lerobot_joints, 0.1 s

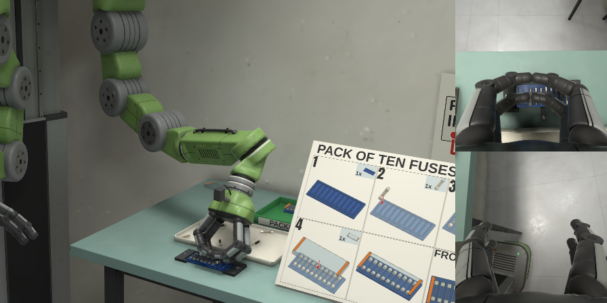R joints 58 -43 42 121 89 -139 93, 321 -320 56, 53 20 -82, 15 -98 -13, 126, tips 18 -74 147, 18 74 147, -18 74 147, -18 -74 147. L joints -6 8 49 43 69 -111 54, 589 5 19, 8 -55 -83, -99 -15 0, 0, tips 18 7 130, 18 -6 130, -18 -9 131, -18 8 130. Torso joints 648. Base. Camera 1387 -953 590, -61 75 -26, 77 64 4
{"right_j1.pos": 58.3, "right_j2.pos": -42.9, "right_j3.pos": 41.9, "right_j4.pos": 121.0, "right_j5.pos": 88.8, "right_j6.pos": -138.5, "right_j7.pos": 93.0, "right_grip.pos": 100, "right_thumb_x.pos": 18.4, "right_thumb_y.pos": -73.8, "right_thumb_z.pos": 146.7, "right_index_x.pos": 18.4, "right_index_y.pos": 73.7, "right_index_z.pos": 146.7, "right_middle_x.pos": -18.4, "right_middle_y.pos": 73.7, "right_middle_z.pos": 146.7, "right_ring_x.pos": -18.4, "right_ring_y.pos": -73.6, "right_ring_z.pos": 146.7, "left_j1.pos": -6.3, "left_j2.pos": 7.9, "left_j3.pos": 49.3, "left_j4.pos": 43.5, "left_j5.pos": 68.5, "left_j6.pos": -110.7, "left_j7.pos": 53.9, "left_grip.pos": 0, "left_thumb_x.pos": 18.4, "left_thumb_y.pos": 7.3, "left_thumb_z.pos": 130.1, "left_index_x.pos": 18.4, "left_index_y.pos": -5.7, "left_index_z.pos": 130.2, "left_middle_x.pos": -18.4, "left_middle_y.pos": -8.9, "left_middle_z.pos": 130.6, "left_ring_x.pos": -18.4, "left_ring_y.pos": 7.9, "left_ring_z.pos": 130.3, "t1.pos": 648.4, "forward.pos": 0.0, "left.pos": 0.0, "turn_left.pos": 0.0}

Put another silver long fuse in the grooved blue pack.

{"right_j1.pos": 58.2, "right_j2.pos": -42.9, "right_j3.pos": 41.9, "right_j4.pos": 120.9, "right_j5.pos": 88.7, "right_j6.pos": -138.5, "right_j7.pos": 93.1, "right_grip.pos": 100, "right_thumb_x.pos": 18.4, "right_thumb_y.pos": -73.8, "right_thumb_z.pos": 146.7, "right_index_x.pos": 18.4, "right_index_y.pos": 73.6, "right_index_z.pos": 146.7, "right_middle_x.pos": -18.4, "right_middle_y.pos": 73.6, "right_middle_z.pos": 146.7, "right_ring_x.pos": -18.4, "right_ring_y.pos": -73.6, "right_ring_z.pos": 146.7, "left_j1.pos": -5.9, "left_j2.pos": 7.8, "left_j3.pos": 49.3, "left_j4.pos": 43.4, "left_j5.pos": 68.6, "left_j6.pos": -110.8, "left_j7.pos": 53.6, "left_grip.pos": 0, "left_thumb_x.pos": 18.4, "left_thumb_y.pos": 5.2, "left_thumb_z.pos": 129.3, "left_index_x.pos": 18.4, "left_index_y.pos": -3.4, "left_index_z.pos": 128.2, "left_middle_x.pos": -18.4, "left_middle_y.pos": -4.8, "left_middle_z.pos": 128.4, "left_ring_x.pos": -18.4, "left_ring_y.pos": 4.2, "left_ring_z.pos": 128.6, "t1.pos": 648.3, "forward.pos": 0.2, "left.pos": 0.1, "turn_left.pos": 0.0}
